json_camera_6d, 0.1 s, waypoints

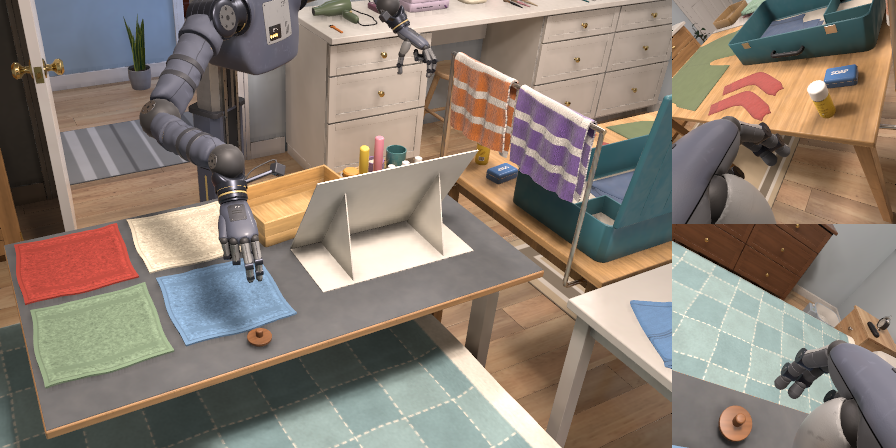R -170 88 1447, 8 90 43, 23 40 -89, 56, tips 15 11 124, 24 82 125, 6 82 125, -10 41 66, -22 39 59. L 248 -480 2246, -4 93 37, -94 -16 30, 78, tips 15 0 124, 24 -93 126, 6 -93 125, -10 -40 66, -21 -39 59. Base. Camera 1004, 3 -85 -53
{"right": {"position": [-0.170, 0.088, 1.447], "rotation": [0.971, -0.165, 0.175, 0.229, 0.401, -0.887], "gripper": 0.056, "thumb": [0.015, 0.011, 0.124], "index": [0.024, 0.082, 0.125], "middle": [0.006, 0.082, 0.125], "ring": [-0.010, 0.041, 0.066], "little": [-0.022, 0.039, 0.059]}, "left": {"position": [0.248, -0.480, 2.246], "rotation": [-0.334, 0.338, -0.880, -0.942, -0.156, 0.298], "gripper": 0.078, "thumb": [0.015, 0.000, 0.124], "index": [0.024, -0.093, 0.126], "middle": [0.006, -0.093, 0.125], "ring": [-0.010, -0.040, 0.066], "little": [-0.021, -0.039, 0.059]}, "base": [0.000, 0.000, 0.000]}

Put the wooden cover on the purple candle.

{"right": {"position": [-0.160, 0.107, 1.415], "rotation": [0.977, -0.150, 0.154, 0.202, 0.386, -0.900], "gripper": 0.057, "thumb": [0.015, 0.010, 0.124], "index": [0.024, 0.082, 0.125], "middle": [0.006, 0.083, 0.125], "ring": [-0.010, 0.041, 0.066], "little": [-0.021, 0.039, 0.059]}, "left": {"position": [0.248, -0.480, 2.246], "rotation": [-0.329, 0.327, -0.886, -0.943, -0.162, 0.291], "gripper": 0.078, "thumb": [0.015, 0.000, 0.124], "index": [0.024, -0.093, 0.126], "middle": [0.006, -0.093, 0.125], "ring": [-0.010, -0.040, 0.066], "little": [-0.021, -0.039, 0.059]}, "base": [0.000, 0.000, 0.001]}
